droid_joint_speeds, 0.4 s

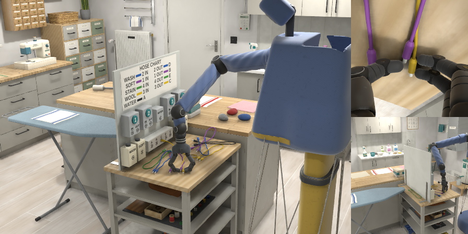R joints 79 23 -118 95 -55 -6 -52, 657 -31 5, -9 11 -99, -84 -55 2, 23, tips 0 -23 159, 15 23 160, -15 22 160. Torso joints 894. Base. Camera -515 1993 1134, 49 -81 -32, -86 -51 -2

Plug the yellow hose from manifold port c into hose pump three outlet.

[-0.01, -0.02, 0.01, 0.00, -0.01, -0.01, 0.02, 0.85, 0.000, 0.000, 0.000, 0.000, 0.000, 0.000, 0.000, 0.000, 0.000, 0.000, 0.000, 0.000, 0.000]
